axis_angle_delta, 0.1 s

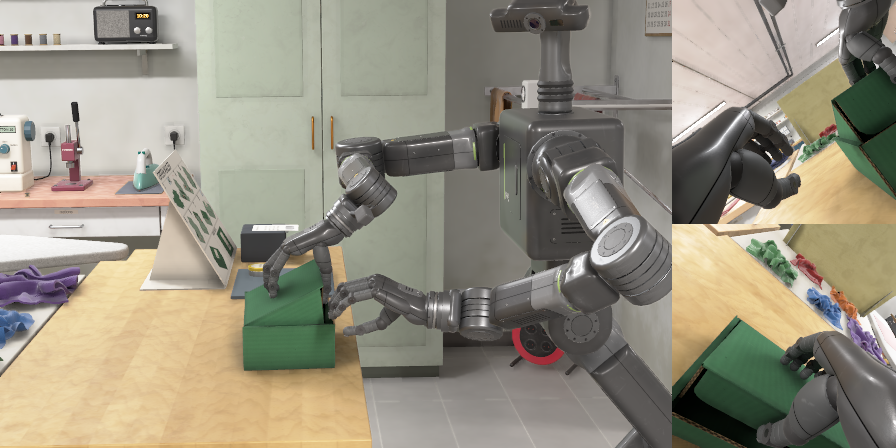R 474 101 109, 16 1 -99, 99 4 16, 75, tips 15 0 124, 21 89 126, 4 90 125, -13 85 121, -28 87 109. L 399 279 108, 82 -14 -56, -55 10 -83, 23, tips 15 -29 124, 21 -66 125, 4 -68 125, -12 -68 122, -27 -70 109. Base. Camera 468 1941 581, -3 -98 -19, -100 4 -1

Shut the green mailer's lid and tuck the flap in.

right position: -0.4 -0.1 -0.7; rotation: 0.06 -0.98 -0.16 3.1; gripper: 7.3; thumb: 0.0 -0.2 0.0; index: 0.0 -0.2 0.0; middle: 0.0 -0.1 0.0; ring: 0.0 0.0 0.0; little: 0.0 -0.1 0.0
left position: 0.0 0.0 -0.1; rotation: -0.67 0.52 -0.53 0.2; gripper: 2.6; thumb: -0.1 0.3 0.0; index: 0.0 -0.1 0.1; middle: 0.0 0.1 0.1; ring: 0.0 0.0 0.0; little: 0.0 0.0 0.0
base: 0.0 0.0 0.0
